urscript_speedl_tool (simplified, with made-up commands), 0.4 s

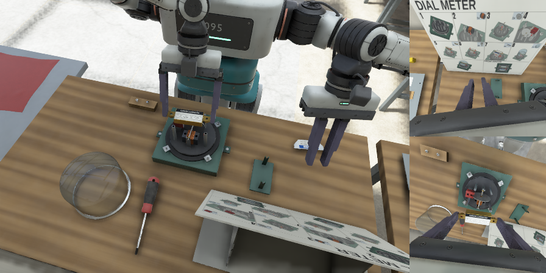R -34 529 413, -7 94 -34, 99 2 -15, 114. L 260 511 274, -2 92 -38, -100 0 6, 22. Base. Camera 1586, 1 84 54, 100 -1 0

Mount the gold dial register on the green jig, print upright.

right: speedl(in_tool([0.027, 0.005, 0.075, 0.06, -0.03, 0.19]), a=5)
right: rq_move(49)
left: speedl(in_tool([0.000, 0.000, 0.000, 0.00, 0.00, 0.00]), a=5)
left: rq_move(210)
set_base([0.000, 0.000, 0.000])
